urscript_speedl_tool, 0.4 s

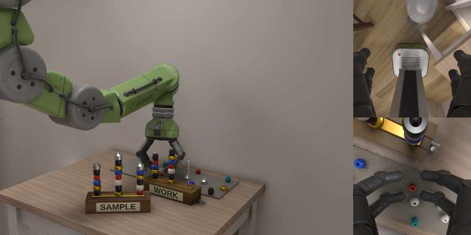R -34 401 1038, -2 99 -15, -99 0 12, 23, tips 18 -19 131, 18 20 130, -18 19 131, -18 -20 130. L -562 266 1033, 0 100 0, 98 0 18, 126, tips 18 74 147, 18 -74 147, -18 -74 147, -18 74 147. Base. Camera 1253, 1 23 97, 100 -3 0

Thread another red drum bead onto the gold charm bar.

speedl(in_tool([-0.007, 0.002, 0.049, 0.00, 0.00, 0.00]), a=5) # right
rq_move(212) # right
set_thumb([0.000, 0.006, 0.000]) # right
set_index([0.000, -0.007, 0.000]) # right
set_middle([0.000, -0.006, -0.001]) # right
set_ring([0.000, 0.004, 0.000]) # right
speedl(in_tool([0.000, 0.000, 0.000, 0.00, 0.00, 0.00]), a=5) # left
rq_move(0) # left
set_thumb([0.000, 0.000, 0.000]) # left
set_index([0.000, 0.000, 0.000]) # left
set_middle([0.000, 0.000, 0.000]) # left
set_ring([0.000, 0.000, 0.000]) # left
set_base([0.000, 0.000, 0.000])
